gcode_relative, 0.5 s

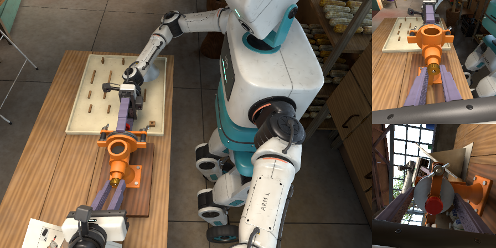R 444 134 159, 2 100 0, 0 0 -100, 88. L 447 290 160, -9 -86 -50, -99 2 15, 27. Base. Camera 306 577 835, -6 -59 -80, -100 2 6

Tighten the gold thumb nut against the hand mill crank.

T1 G91 G1 X0.0 Y0.0 Z0.0 A0.0 B0.0 C0.0 S78.1
T2 G91 G1 X0.6 Y-0.7 Z-0.8 A-0.6 B-38.8 C0.1 S0.0
